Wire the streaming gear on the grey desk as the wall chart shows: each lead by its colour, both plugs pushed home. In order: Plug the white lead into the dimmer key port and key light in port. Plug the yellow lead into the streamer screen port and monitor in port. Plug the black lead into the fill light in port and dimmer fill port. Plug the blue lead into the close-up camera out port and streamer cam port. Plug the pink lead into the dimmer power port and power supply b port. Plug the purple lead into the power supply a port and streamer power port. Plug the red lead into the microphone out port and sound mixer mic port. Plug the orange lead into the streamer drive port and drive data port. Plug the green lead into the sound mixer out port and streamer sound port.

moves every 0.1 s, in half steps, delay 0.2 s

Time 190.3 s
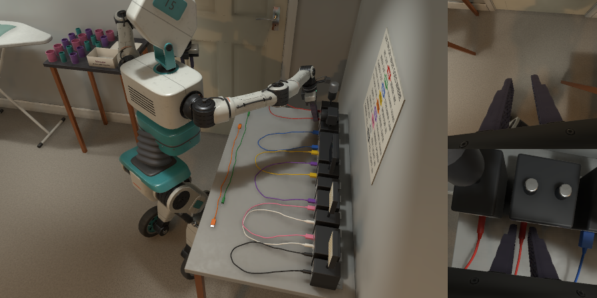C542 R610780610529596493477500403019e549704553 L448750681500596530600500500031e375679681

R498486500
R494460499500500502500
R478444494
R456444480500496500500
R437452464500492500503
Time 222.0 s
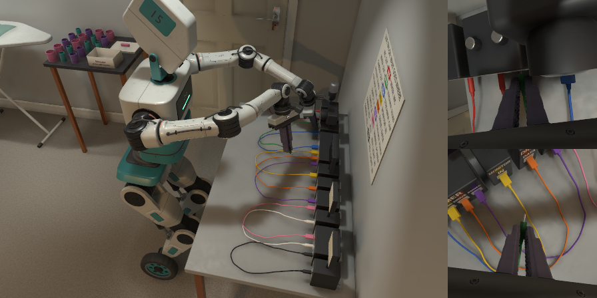C542 R561758528518596476418501442009e498689490 L607780601534591523479531407010e522700625

L527500495499502494500
L524500496
L514500497
L504500500499502494500
L500500500498502498500
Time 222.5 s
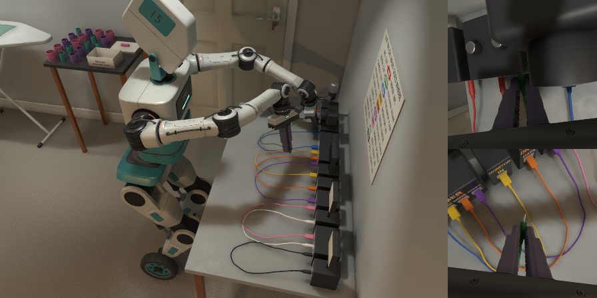C542 R561758529518596476418501442009e498690490 L608780601534591523479531407010e523701622

L496500500500500500500
L496500500500500500500
hold
hold
L496500500500500502510
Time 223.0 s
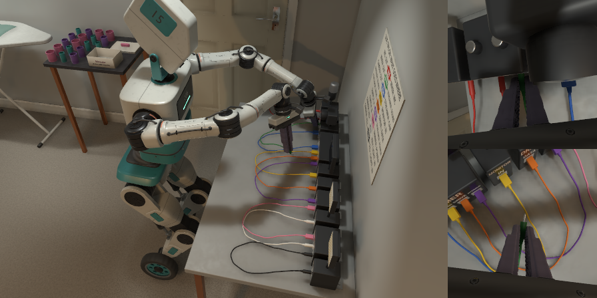C542 R562758528517596476418501443009e498690490 L608780601535591522479531407010e522700625

L496500500500500502508
hold
hold
hold
hold
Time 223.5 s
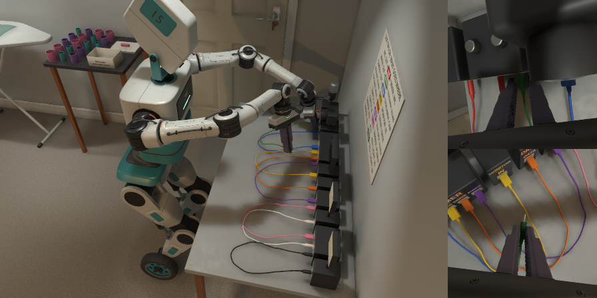C542 R561758528518596476418501442009e498689490 L607781601535591522478531407020e522700625

L496486498
L491462491500498500500
L471446487498492500500
L444444493496484502500
L422452500492476503504
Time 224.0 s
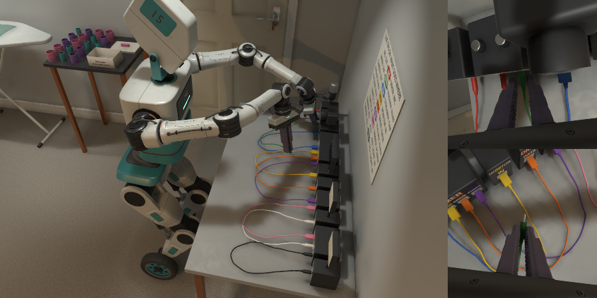C542 R561758528518596476418501443009e498689490 L606775600535591522480531407018e522698626

L407462507488470503500
L401468509486466501506
L399470508486464501500e468470559
L399470508488464503500e467472553
L399472510488464501500e465480553
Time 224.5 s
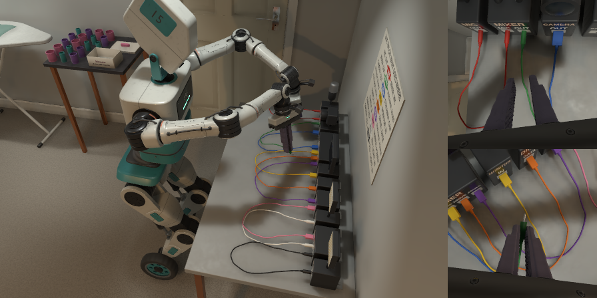C542 R561758528517596476418501442009e498690490 L583763601529593521504521402024e516688641

L397472510486464499503
L397470510486466499500
L399470510488466499500
L403472509488466499500
L413476508490470499503
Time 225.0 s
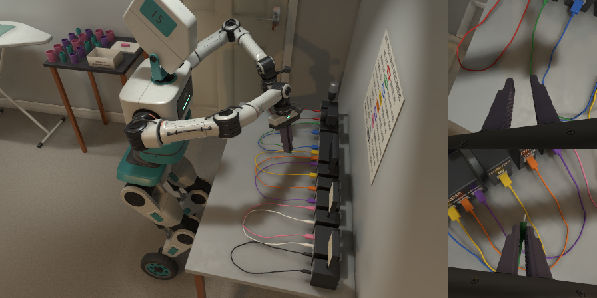C542 R561758528517596476418501442009e498690490 L555755603525595518536508407027e505683657

L431482505492476499500
L457488504496484500500e485492513
L482494502
hold
L500502500
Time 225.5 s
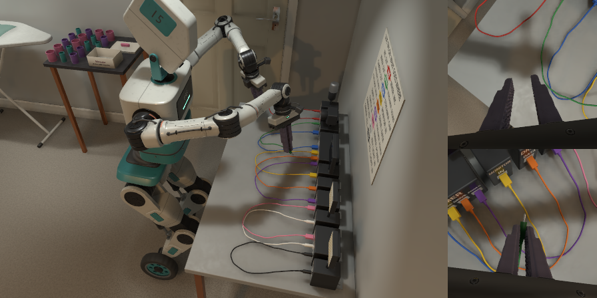C542 R561758528518596476418501443009e498689490 L537749605525596516555500416030e497682665

hold
B500500503
B500500513
B500500527
R500500504 L500500502 B500500540
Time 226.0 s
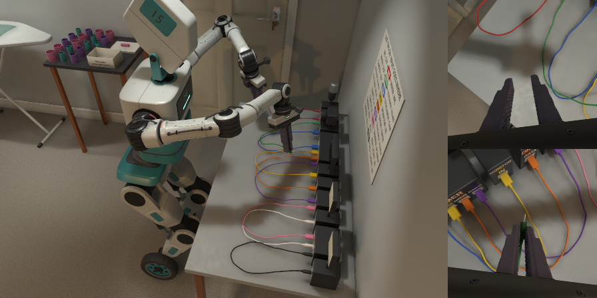C542 R562758529518596477419501442009e498689490 L536749606524596517556501417030e497681666

B500500551
L498500502 B500500561
R500500502 L498500502 B500500568
B500500571
B500500572
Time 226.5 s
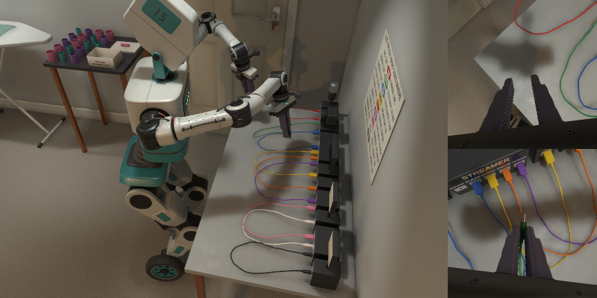C542 R564758556522596480431501428009e508690504 L525750627520596521570501429030e478682677

L500500500500498500500 B500500570
B500500566
L500500500500500500500 B500500558
B500500548
B500500537
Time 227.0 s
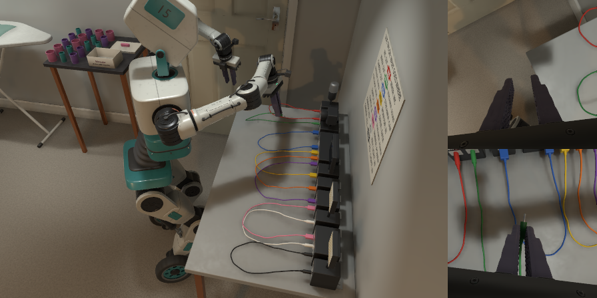C542 R558758594526596486452500412009e518690529 L502750652514596525587501450030e443682687

L502500498 B500500524
R502500498 B500500510
R502500496 L502500498
hold
hold
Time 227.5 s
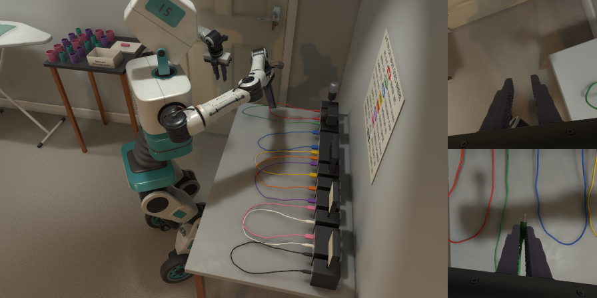C542 R554758607528596489461501408009e521690541 L492750659512596526591500459030e427682689

hold
R518508480500498500500
R536516457500494500500
R552524439500492502500
R559528433500492502500
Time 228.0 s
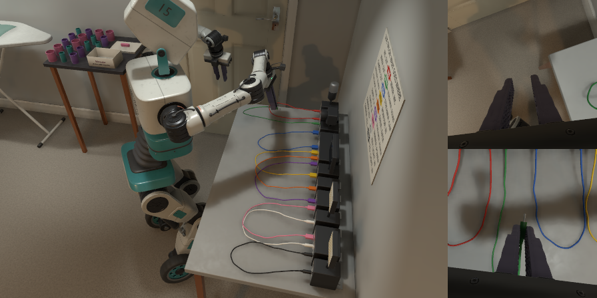C542 R557759604528595490462501407009e522690539 L492750659511596526591501459030e427682689

R559528429500492500500
R559528429498492500500
R561526430498490500500
R561528430500490500500
R559530431500492500500
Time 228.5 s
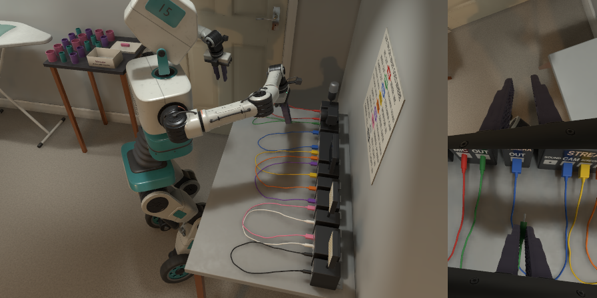C542 R572767585528596491470500405009e529693522 L492750659511596527591501459030e427682689

R558530437500492500500
R553532455
R543536472
R534534485498498498500
R527528493
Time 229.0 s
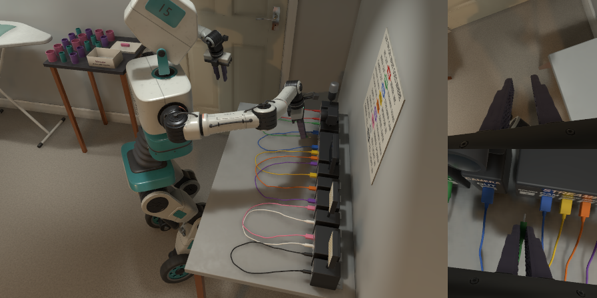C542 R588775569528596494477500403009e532698509 L492750659511596527591501459030e427682689

R517516496
hold
hold
hold
R506498503
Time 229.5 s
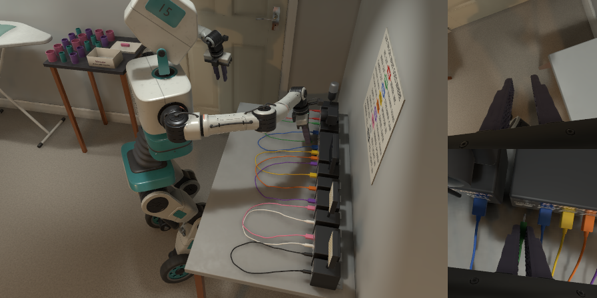C542 R593781567529596493478500403009e531702511 L492750659511596527591501459030e427682689

R514498505502502502500
R514500503
R512500499500500500500
R512500499
R512500497
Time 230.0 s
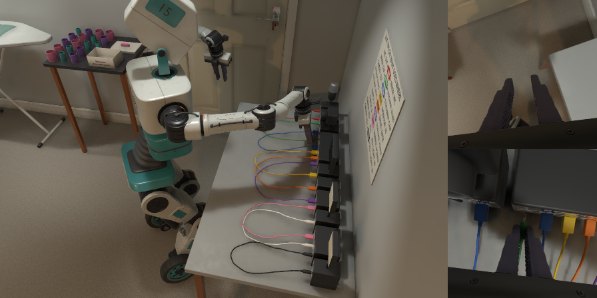C542 R595780568528596493477500403009e531702513 L492750659511596527591501459030e427682689

R514500497
R517498496500500498500
R520498496500500496500
R525498494499500494500
R529498495499500492500
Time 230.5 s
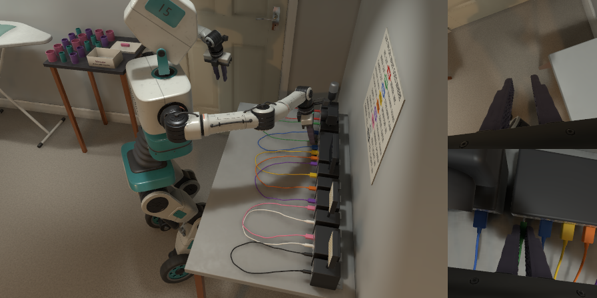C542 R598780567527596494477500403009e531703516 L492750659511596527591501459030e427682689

R533498493
R529498495
R525498494
R514498497
R504498498501500494500
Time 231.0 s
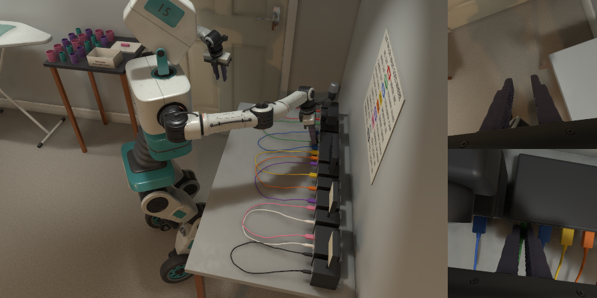C542 R600780567527596493477499403009e530704518 L492749659512596527591500459030e427682689

R500498500500500498500
R496498502
R496498502
R496498502502500500500
hold
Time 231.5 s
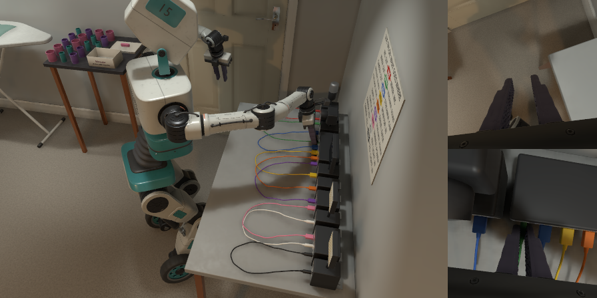C542 R600781567529595493477500403009e531704516 L493750659511596527591501459030e427682689

hold
R496498502500500502510
R496498502500500502509
hold
hold
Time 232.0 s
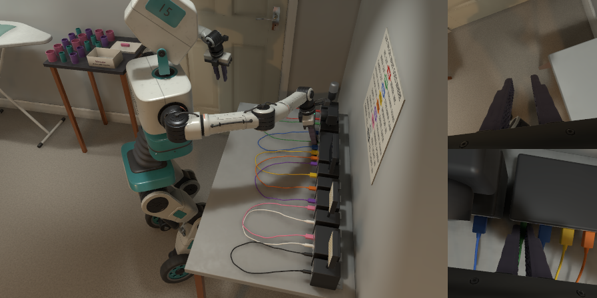C542 R600780567528596494477500403009e531703516 L493750659511596527591501459030e427682689

hold
hold
hold
hold
R496486500
R492460501
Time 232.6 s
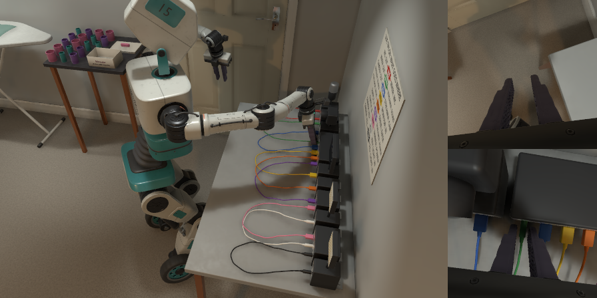C542 R599780567528596494477500403018e531703516 L492750659511596527591501459030e427682689

R478440500500508500504
R456434498500518500500
R436436496500524500513
R421444490500526502500
R411452485500520502514
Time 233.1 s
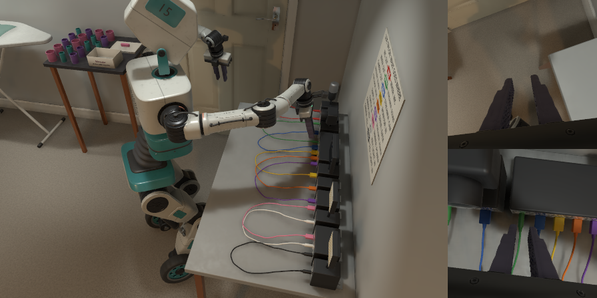C542 R594769567528596492471501404022e531696512 L492750659511596527591501459030e427682689

R405458483498508502500
R404460479498496502516
R404462477500486502500e489464445
R404466475500482502516
R404466475500482504500
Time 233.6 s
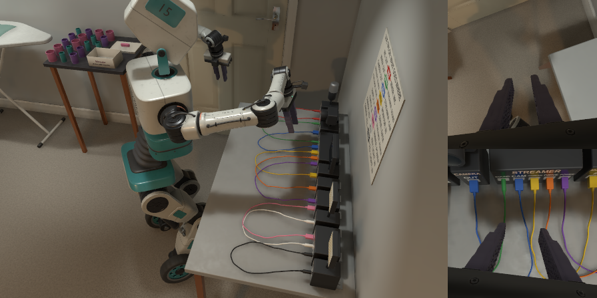C542 R570755563528595488460501408061e530686499 L492750659511596526591501459030e427682689

R406466475500482504515
R406466475498482504500
R418470478498484502507
R435478484500486502500
R459488490
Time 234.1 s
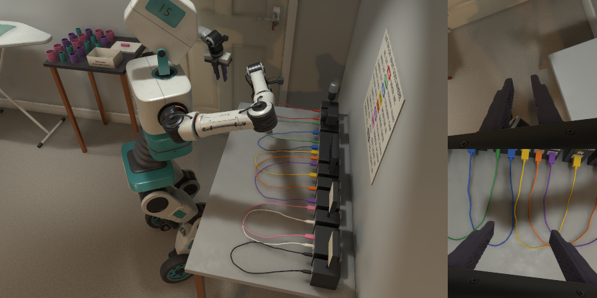C542 R544745557529596494476501403093e526679486 L492750659511596526591501459030e427682689

R482494496
R496500500498498502500
hold
hold
hold
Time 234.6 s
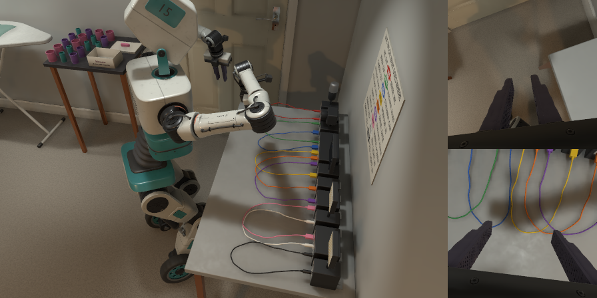C542 R534742554529596495483500401100e525677483 L492750659511596527591501459030e427682689

hold
hold
hold
hold
hold
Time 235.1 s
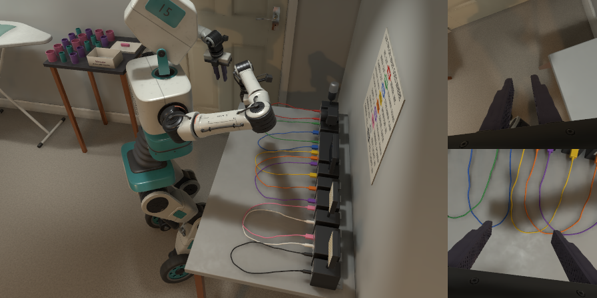C542 R534742554529596495483500401100e525677483 L492750659511596527591501459030e427682689

hold
hold
hold
hold
hold
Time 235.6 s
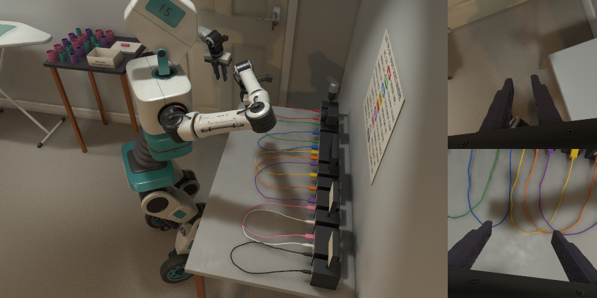C542 R534742554529596495483500401100e525677483 L492750659511596527591501459030e427682689

done
